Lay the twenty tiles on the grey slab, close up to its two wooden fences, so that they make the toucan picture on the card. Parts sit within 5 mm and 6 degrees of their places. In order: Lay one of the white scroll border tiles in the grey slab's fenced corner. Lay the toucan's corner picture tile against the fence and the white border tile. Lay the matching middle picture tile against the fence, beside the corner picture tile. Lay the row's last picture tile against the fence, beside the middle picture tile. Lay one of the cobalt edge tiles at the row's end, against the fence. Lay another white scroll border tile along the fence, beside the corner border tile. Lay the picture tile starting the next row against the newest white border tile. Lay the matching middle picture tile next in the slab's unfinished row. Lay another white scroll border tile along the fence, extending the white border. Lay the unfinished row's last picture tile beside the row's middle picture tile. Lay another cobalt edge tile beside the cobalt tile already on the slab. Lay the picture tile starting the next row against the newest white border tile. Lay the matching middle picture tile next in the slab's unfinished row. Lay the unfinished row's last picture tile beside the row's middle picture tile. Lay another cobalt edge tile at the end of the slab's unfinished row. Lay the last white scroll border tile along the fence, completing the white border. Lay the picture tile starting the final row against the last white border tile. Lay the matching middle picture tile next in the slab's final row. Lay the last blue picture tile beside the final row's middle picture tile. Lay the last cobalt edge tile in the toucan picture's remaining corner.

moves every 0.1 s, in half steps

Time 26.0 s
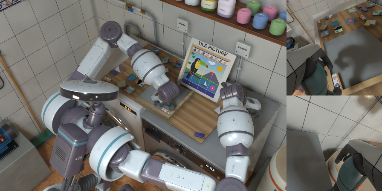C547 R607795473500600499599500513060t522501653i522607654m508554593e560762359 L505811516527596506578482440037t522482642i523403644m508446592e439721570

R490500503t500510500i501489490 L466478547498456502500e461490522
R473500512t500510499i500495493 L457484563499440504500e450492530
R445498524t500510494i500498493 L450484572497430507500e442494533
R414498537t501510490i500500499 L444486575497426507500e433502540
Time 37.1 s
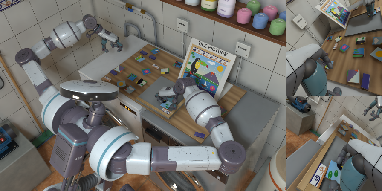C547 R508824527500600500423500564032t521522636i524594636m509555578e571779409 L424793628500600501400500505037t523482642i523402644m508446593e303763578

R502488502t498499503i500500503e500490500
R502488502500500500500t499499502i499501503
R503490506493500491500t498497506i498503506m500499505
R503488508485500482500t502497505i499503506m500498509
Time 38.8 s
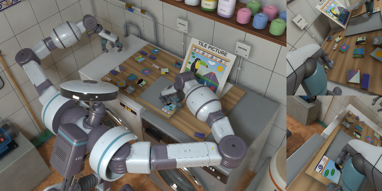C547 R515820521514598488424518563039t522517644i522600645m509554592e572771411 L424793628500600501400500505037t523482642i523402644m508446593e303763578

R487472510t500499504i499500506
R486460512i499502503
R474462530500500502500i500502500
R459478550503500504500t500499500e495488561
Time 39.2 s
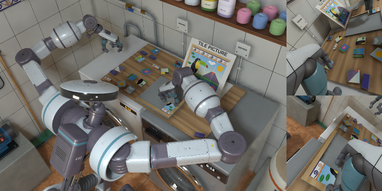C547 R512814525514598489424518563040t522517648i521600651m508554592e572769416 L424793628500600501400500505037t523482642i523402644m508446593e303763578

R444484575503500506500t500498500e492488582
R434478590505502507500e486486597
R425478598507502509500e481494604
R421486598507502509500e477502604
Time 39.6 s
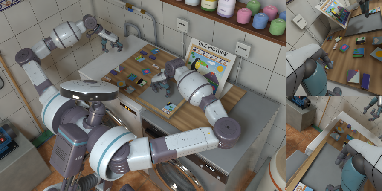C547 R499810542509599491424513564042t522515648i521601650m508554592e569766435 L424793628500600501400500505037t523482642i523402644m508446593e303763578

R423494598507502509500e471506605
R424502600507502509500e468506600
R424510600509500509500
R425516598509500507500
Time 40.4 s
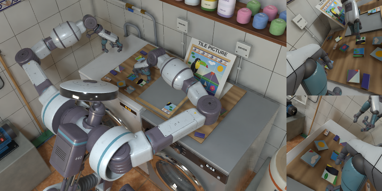C547 R472814578499600497424501565042t522515648i521601650m508554592e555771471 L424793628500600501400500505037t523482642i523402644m508446593e303763578

R484514518
hold
R500500500
hold
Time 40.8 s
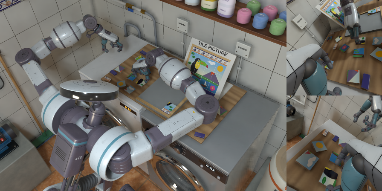C547 R470816580499600499424500566042t522515648i521601650m508554592e554773473 L424793628500600501400500505037t523482642i523402644m508446593e303763578

hold
R502516500502504500500
R502532502502506500500
R502538502
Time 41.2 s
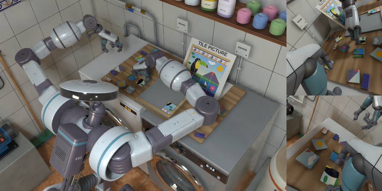C547 R470820580499600500426499567042t522515648i521601650m508554592e554774472 L424793628500600501400500505037t523482642i523402644m508446593e303763578

R502532502500502500500
R502526500
R500522498e502504498
hold
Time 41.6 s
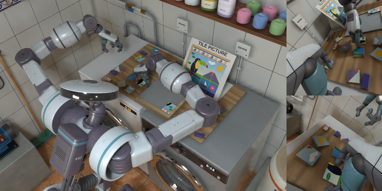C547 R470825580499600500426499568042t522515648i521601650m508554592e555777472 L424793628500600501400500505037t523482642i523402644m508446593e303763578

R500506500
hold
hold
R500518500t501504494i501497494
R500530500t502505491i502496492
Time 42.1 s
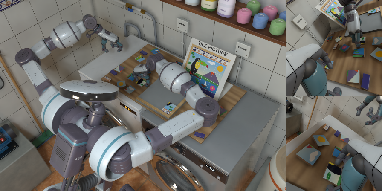C547 R470825580500600499427500568040t522515645i522598646m508554592e555776472 L424793628500600501400500505037t523482642i523402644m508446593e303763578

R500538500t502506491i502496492
R496538503t502506491i501496492
R498536502t502506494i502495494
R498536500t501505496i501494496
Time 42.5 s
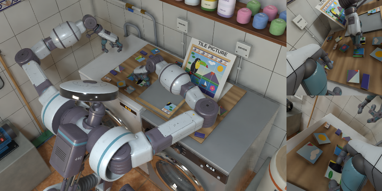C547 R470828581500600499427500568030t523523634i524594635m508554592e554778472 L424793628500600501400500505037t523482642i523402644m508446593e303763578

Rt501502502i500497501
Rt501507502i501491501m500500497
Rt501513500i502485498m500499496
Rt501516498i502483496m500500496
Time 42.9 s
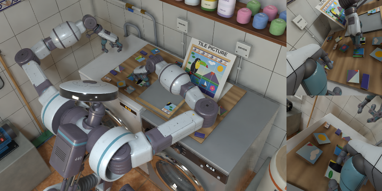C547 R470828581499600500427500568030t523524635i524594636m509554590e554779472 L424793628500600501400500505037t523482642i523402644m508446593e303763578

Rt502517496i503482494m500500496
R504520497t501513497i502486496m500500496
R504502497t501508499i501490498m500500496
R504486497t501506499i501492498m500500496
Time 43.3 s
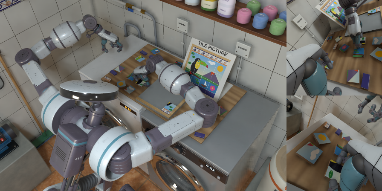C547 R470828580499600499427500568029t523525635i524594636m509554584e554779472 L424793628500600501400500505037t523482642i523402644m508446593e303763578

R502474498m500500496e503484495
R502464498
R500458498i501492498m500501497
R512460488
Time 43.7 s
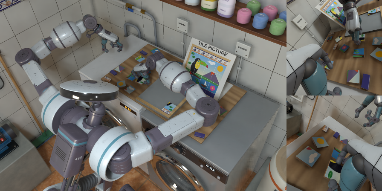C547 R470821580499600500426499568030t524524635i524593635m509555580e555775472 L424793628500600501400500505037t523482642i523402644m508446593e303763578

R534462471
R565466446e537486434
R586470425500498500500e546488411
R599476415e549496392
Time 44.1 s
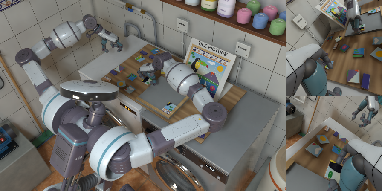C547 R481815571499600500426499567030t524524635i524593635m509555579e561773460 L424793628500600501400500505037t523482642i523402644m508446593e303763578

R604486410498498500500e546504382
R604498410498498500500e538510383
R604508410e531512382
R599518415498498500500e524516389
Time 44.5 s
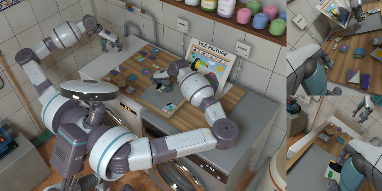C547 R503814551499600501425499567030t524524635i524593635m509555579e569774436 L424793628500600501400500505037t523482642i523402644m508446593e303763578

R592524422498498500500e516516403
R574524437e511514420
R554516454
R532508471
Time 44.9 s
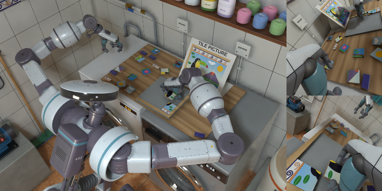C547 R516818540498600501425498566030t524524635i524593635m509555579e571777419 L424793628500600501400500505037t523482642i523402644m508446593e303763578

R514504488
R504500497498498498500
hold
hold
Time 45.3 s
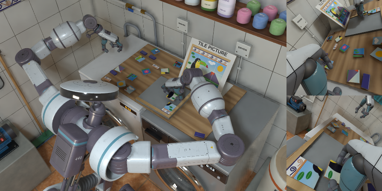C547 R518818538499600500424499565030t524524635i524593635m509555579e571777417 L424793628500600501400500505037t523482642i523402644m508446593e303763578

R500512502500502500500
R500524502
R500530500500502500500
R500522500500502500500
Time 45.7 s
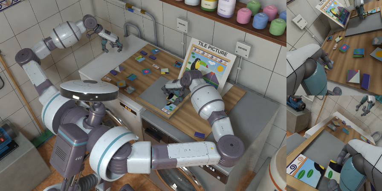C547 R518822538499600500425499566030t524524635i524593635m509555579e571779417 L424793628500600501400500505037t523482642i523402644m508446593e303763578

R497516496
R495510493
R495508493
R495506497
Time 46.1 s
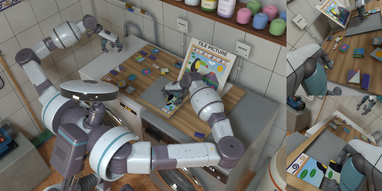C547 R517824537499600500425499567030t523524635i524593635m509555579e571780416 L424793628500600501400500505037t523482642i523402644m508446593e303763578

R498506498
R498506498
hold
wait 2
R500504500t501504499i501496499
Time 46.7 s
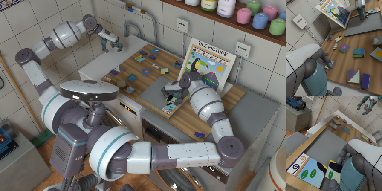C547 R517824537500600499425500566030t522523635i524593635m509555579e571780416 L424793628500600501400500505037t523482642i523402644m508446593e303763578

R500502500t501500500i500499500
R500496498t500499501i500500501e500494498
R500488498t498499501i499501502e501490494
R502486500t497499503i499501503
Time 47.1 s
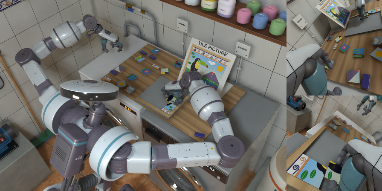C547 R517823537499600499425500566032t522522636i524595637m509555579e571779416 L424793628500600501400500505037t523482642i523402644m508446593e303763578

R502488502500500500500t498499503i499501503
R503490506493500491500t499498505i499503506m500499506
R503490508486500484500t501498504m500498509
R503488506481500481500m500499509
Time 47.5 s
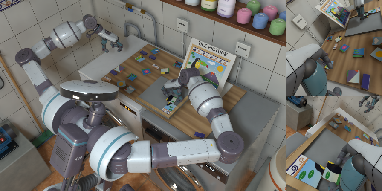C547 R518821537506600493425509566036t521520642i523598644m509553587e571776420 L424793628500600501400500505037t523482642i523402644m508446593e303763578

R508490497483500480500t501499501m500501507
R516494486490500487500t502499500
R525498476t501499500m500501503
R525500476e502494473
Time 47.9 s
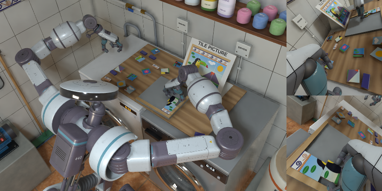C547 R522820534513598487426518565037t523519642i523598644m509554592e571773422 L424793628500600501400500505037t523482642i523402644m508446593e303763578

R519500481
R512500488
R509500493
R505500495
